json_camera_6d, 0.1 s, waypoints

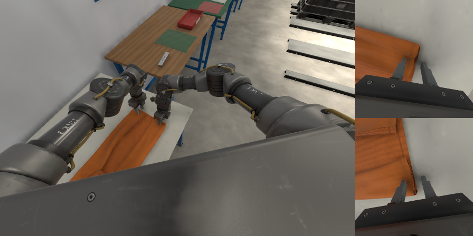R -101 17 792, -17 53 83, 49 -68 54, 38. L -252 -56 831, -12 56 82, 49 -68 55, 38. Base. Head -12 62. Camera 729, 0 -47 -88
{"right": {"position": [-0.101, 0.017, 0.792], "rotation": [-0.856, -0.497, 0.144, 0.489, -0.685, 0.540], "gripper": 0.038}, "left": {"position": [-0.252, -0.056, 0.831], "rotation": [-0.865, -0.464, 0.191, 0.487, -0.682, 0.545], "gripper": 0.038}, "base": [0.000, 0.000, 0.000], "head": [-0.209, 1.082]}

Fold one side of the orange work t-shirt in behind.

{"right": {"position": [-0.101, 0.018, 0.793], "rotation": [-0.856, -0.497, 0.144, 0.489, -0.685, 0.540], "gripper": 0.038}, "left": {"position": [-0.253, -0.055, 0.831], "rotation": [-0.865, -0.465, 0.191, 0.487, -0.682, 0.545], "gripper": 0.038}, "base": [0.000, 0.000, 0.000], "head": [-0.208, 1.081]}
